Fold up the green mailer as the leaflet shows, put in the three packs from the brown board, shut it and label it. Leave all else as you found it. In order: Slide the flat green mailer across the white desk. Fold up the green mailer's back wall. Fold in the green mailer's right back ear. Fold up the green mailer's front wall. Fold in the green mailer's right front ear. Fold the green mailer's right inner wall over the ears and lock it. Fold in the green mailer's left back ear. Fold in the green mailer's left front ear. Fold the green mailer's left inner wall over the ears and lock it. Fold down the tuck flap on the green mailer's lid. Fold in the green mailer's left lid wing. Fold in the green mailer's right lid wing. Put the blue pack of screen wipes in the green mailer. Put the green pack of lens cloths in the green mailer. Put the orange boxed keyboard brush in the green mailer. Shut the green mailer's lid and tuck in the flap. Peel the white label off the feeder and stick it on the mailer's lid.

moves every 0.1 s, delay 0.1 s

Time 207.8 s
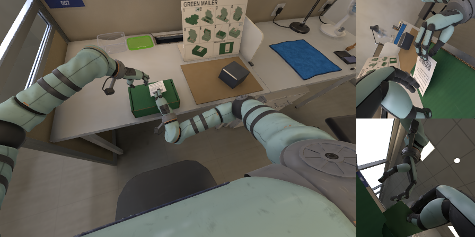C563 R483609334474528593475406521000t513536603i517545605m503545605e567590306 L464605345493597524408503462041t512488604i517434605m504434605e401569270 E484553

R501509495 L529506510
R501508496 L528507506
R501504497 L524510503
L518515501
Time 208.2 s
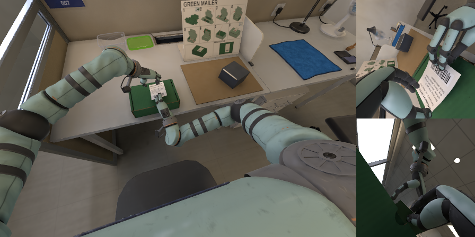C563 R483613333474528593475406521000t513536603i517545605m503545604e567592304 L475608349493597525407503463041t512488604i517434605m504434605e409570274 E484553

L509516500500500499500
L503515499
L500514498
L499511498
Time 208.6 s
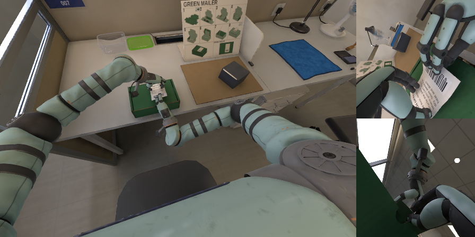C563 R484613333474528593475406521000t513535603i517545605m503544604e567592304 L479615349494597525407504463041t511488604i517434605m504434605e414575275 E484553

Ri500494498m501499500 L499510499
Lt504500501i501500500
L498508500t506500501
R499499500 Lt507500502
